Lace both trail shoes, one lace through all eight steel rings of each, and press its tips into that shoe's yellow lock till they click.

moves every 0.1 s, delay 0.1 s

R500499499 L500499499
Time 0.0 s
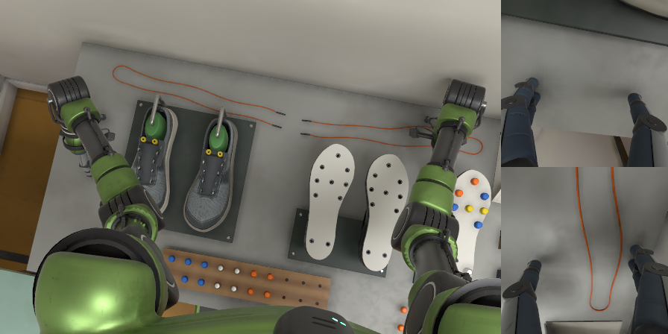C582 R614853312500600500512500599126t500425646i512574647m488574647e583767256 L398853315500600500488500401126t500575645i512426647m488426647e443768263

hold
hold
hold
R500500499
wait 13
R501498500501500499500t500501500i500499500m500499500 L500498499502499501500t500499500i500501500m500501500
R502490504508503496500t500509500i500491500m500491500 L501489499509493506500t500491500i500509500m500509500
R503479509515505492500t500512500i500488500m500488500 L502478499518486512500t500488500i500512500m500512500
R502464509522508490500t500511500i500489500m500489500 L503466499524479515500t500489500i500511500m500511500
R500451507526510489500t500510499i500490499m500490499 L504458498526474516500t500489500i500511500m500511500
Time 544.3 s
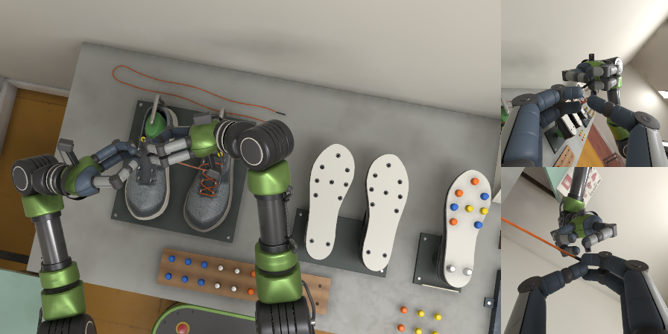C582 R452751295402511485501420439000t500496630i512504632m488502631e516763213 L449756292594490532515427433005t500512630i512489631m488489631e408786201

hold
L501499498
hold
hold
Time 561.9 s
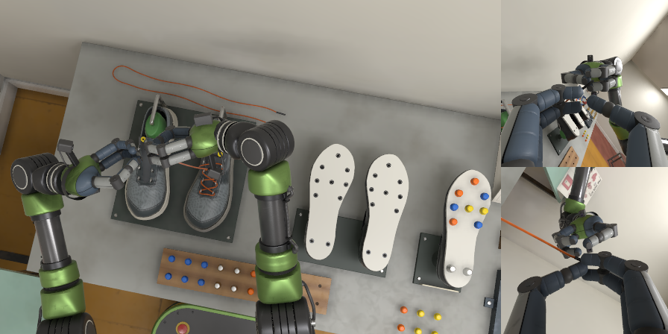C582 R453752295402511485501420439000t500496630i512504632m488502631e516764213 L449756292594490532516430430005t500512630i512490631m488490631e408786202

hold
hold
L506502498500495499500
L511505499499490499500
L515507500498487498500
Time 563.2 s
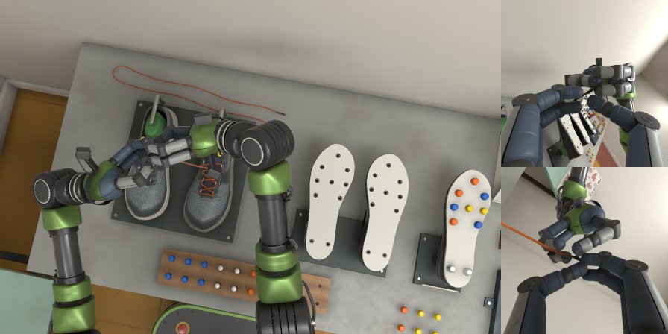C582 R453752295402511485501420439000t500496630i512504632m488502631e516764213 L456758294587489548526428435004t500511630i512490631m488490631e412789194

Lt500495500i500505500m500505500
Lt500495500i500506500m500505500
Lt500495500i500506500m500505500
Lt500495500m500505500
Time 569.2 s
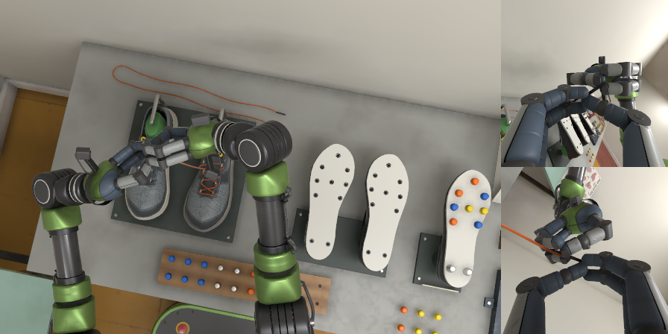C582 R452750295402511485501420439000t500495628i512505631m488504630e516764213 L456758294587489547526428435000t500504630i512496632m488497631e412789194

hold
hold
hold
hold
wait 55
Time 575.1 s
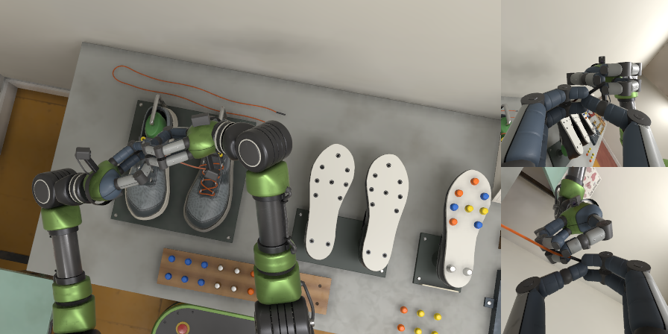C582 R452750295402511485501420439000t500495628i512505631m488504630e516764213 L456758294587489547526428435000t500504630i512497632m488497631e412789194

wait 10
Lt500497498
hold
hold
hold
Lt500498498i500502498m500501499
Lt500503499i500497499m500497499
Lt500506500i500494499m500493500
Lt500507500i500493500m500493500
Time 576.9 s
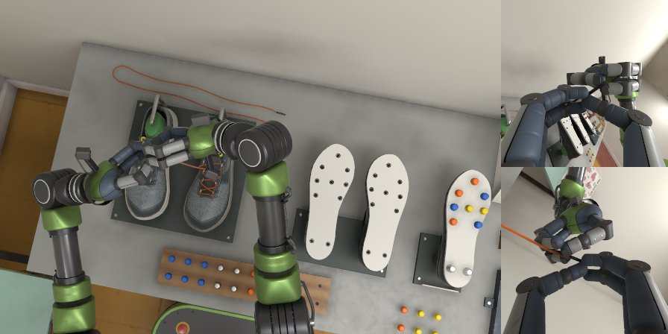C582 R452750295402511485501420439000t500495628i512505631m488504630e516764213 L456758294587489547526428435000t500507629i512495631m488495630e412789194

Li500495500
hold
hold
hold
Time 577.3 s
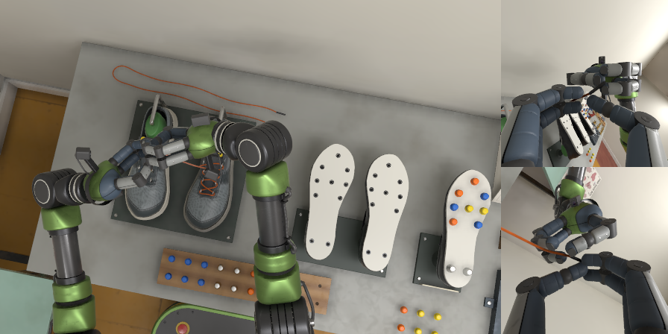C582 R452750295402511485501420439000t500495628i512505631m488504630e516764213 L456758294587489547526428435005t500512630i512490631m488490631e412789194

hold
hold
L496499497
L492500494
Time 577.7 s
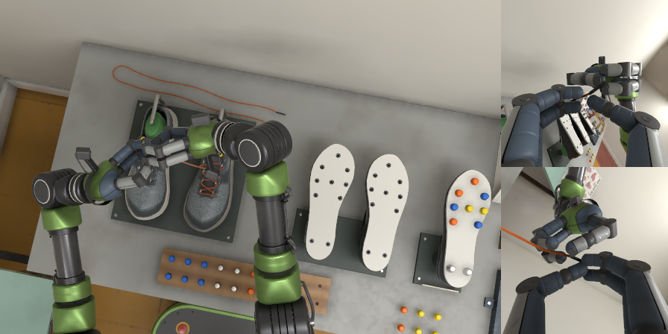C582 R452750295402511485501420439000t500495628i512505631m488504630e516764213 L456758294587489547526428435005t500512630i512490631m488490631e412789193

L491500494
L495500495
hold
hold
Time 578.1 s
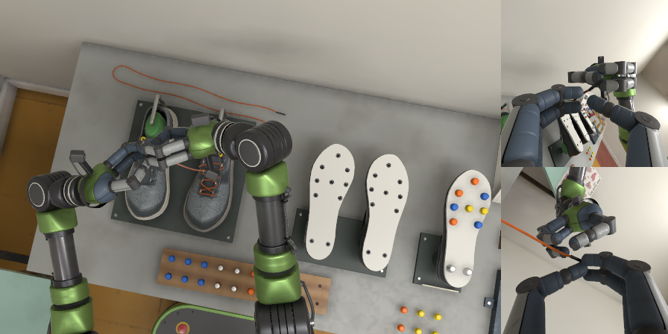C582 R452750295402511485501420439000t500495628i512505631m488504630e516764213 L454758293587489548526428435005t500512630i512490631m488490631e411790192

hold
hold
hold
hold
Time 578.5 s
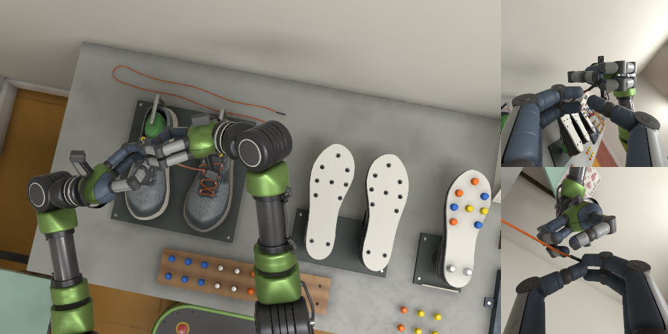C582 R452750295402511485501420439000t500495628i512505631m488504630e516764213 L454758293587489547526428435005t500512630i512490631m488490631e411790192

L502496499499500494500
L504493500499500490500
L507493501499500490500
L508494502499499493500
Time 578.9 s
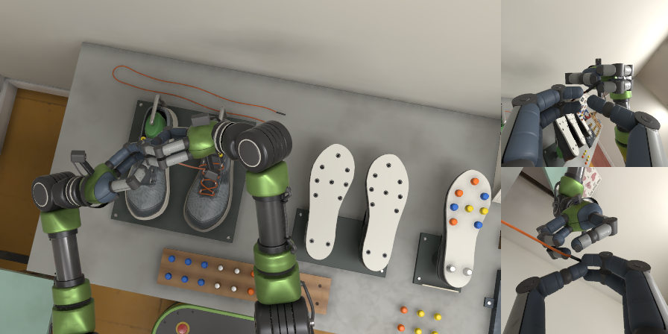C582 R452750295402511485501420439000t500495628i512505631m488504630e516764213 L455757293586482548520426436005t500512630i512490631m488490631e412790192

L507496501
hold
hold
Lt500496500i500504500m500505500
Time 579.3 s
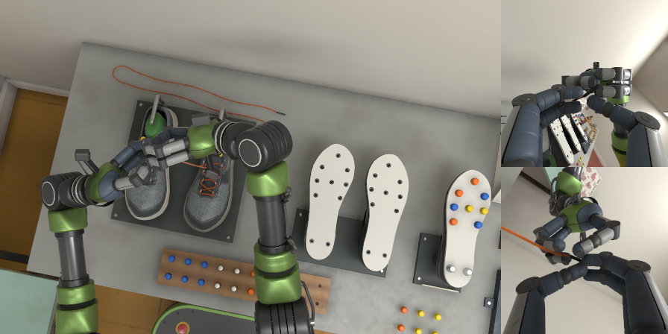C582 R452750295402511485501420439000t500495628i512505631m488504630e516764213 L456756294585480548518425437005t500512629i512490631m488490631e413790192

Lt500495500i500505500
Li500505500m500506500
Lt500495500i500505499m500506499
L500499499t500500501i500501499m500506499
